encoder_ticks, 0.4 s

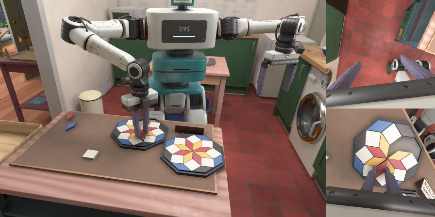R joints 100 44 -115 106 -88 70 31, 441 -206 42, 0 0 -100, -50 86 0, 28. L joints 117 81 -108 123 -82 95 -127, 350 360 166, 0 0 -100, 20 -98 0, 128. Torso joints 251. Base. Camera 1180 -199 545, -88 9 -48, 10 100 1
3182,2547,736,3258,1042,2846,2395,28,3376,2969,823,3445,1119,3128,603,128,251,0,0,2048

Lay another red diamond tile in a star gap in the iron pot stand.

3174,2545,733,3255,1035,2840,2397,23,3376,2969,823,3445,1119,3128,603,128,251,0,0,2048
